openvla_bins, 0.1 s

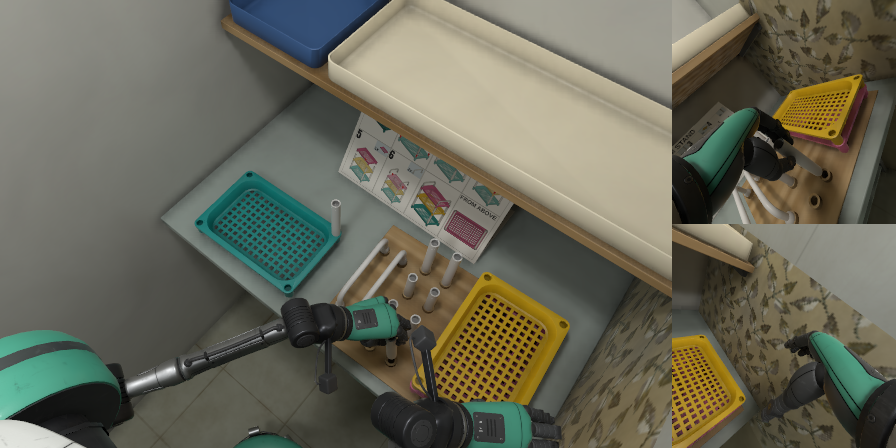R 243 284 726, 34 39 86, 94 -7 -34, 96, tips 15 -12 123, 21 106 124, 4 106 125, -13 107 122, -28 104 102. L 106 218 962, 34 41 85, -92 34 21, 13, tips 14 -28 124, 24 -57 125, 6 -56 125, -10 -43 56, -22 -42 51. Camera 1094, 0 -50 -87

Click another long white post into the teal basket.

128 128 128 128 128 128 255 128 128 128 128 128 128 128 128 128 128 128 128 128 128 128 113 120 130 128 123 120 0 128 128 128 128 128 128 128 128 128 128 128 128 128 128 128
